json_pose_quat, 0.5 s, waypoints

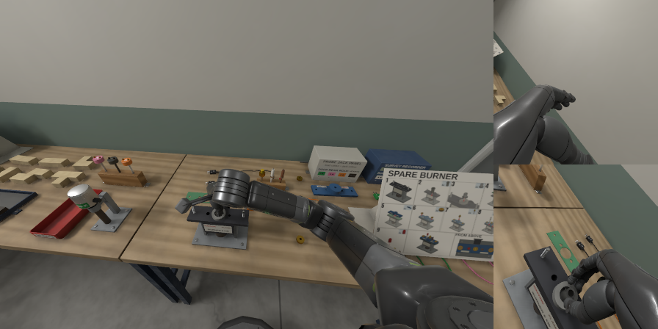R 424 -17 976, 1 2 -100, 98 17 2, 20, tips 15 29 124, 24 64 126, 6 64 125, -10 40 65, -22 40 59. L 332 185 1447, 71 -70 -8, -70 -68 -19, 96, tips 15 12 123, 21 -106 124, 4 -106 125, -13 -107 122, -28 -104 102. Base. Head -15 38. Camera 83 -21 1428, 75 -21 -63, -26 -97 1
{"right": {"position": [0.424, -0.017, 0.976], "rotation": [0.000, 0.642, 0.766, 0.010], "gripper": 0.020, "thumb": [0.015, 0.029, 0.124], "index": [0.024, 0.064, 0.126], "middle": [0.006, 0.064, 0.125], "ring": [-0.010, 0.040, 0.065], "little": [-0.022, 0.040, 0.059]}, "left": {"position": [0.332, 0.185, 1.447], "rotation": [0.197, 0.649, -0.346, 0.648], "gripper": 0.096, "thumb": [0.015, 0.012, 0.123], "index": [0.021, -0.106, 0.124], "middle": [0.004, -0.106, 0.125], "ring": [-0.013, -0.107, 0.122], "little": [-0.028, -0.104, 0.102]}, "base": [0.000, 0.000, 0.000], "head": [-0.262, 0.662]}

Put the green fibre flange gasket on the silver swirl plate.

{"right": {"position": [0.481, -0.013, 0.994], "rotation": [0.041, 0.697, 0.706, 0.115], "gripper": 0.064, "thumb": [0.015, 0.007, 0.124], "index": [0.024, 0.087, 0.126], "middle": [0.006, 0.086, 0.125], "ring": [-0.010, 0.040, 0.066], "little": [-0.021, 0.039, 0.060]}}
